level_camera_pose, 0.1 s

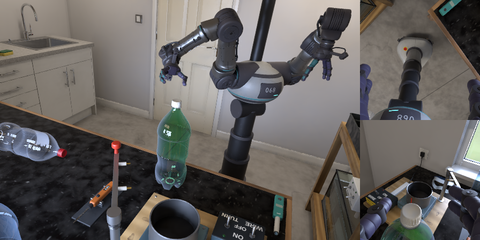R 3 239 728, 14 23 -96, -96 -20 -18, 52, tips 0 -32 96, 8 31 97, -8 31 97. L 450 199 760, 0 100 0, -93 0 -37, 83, tips 0 50 96, 8 -49 97, -8 -49 97. Camera 615, 4 45 89, 100 -8 0
R501560432514523404404480482052t500500500i500500500m500500500 L613550440500600500407500463083t500500500i500500500m500500500

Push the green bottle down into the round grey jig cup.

R503560431512520403401497487052i500501500m500501500
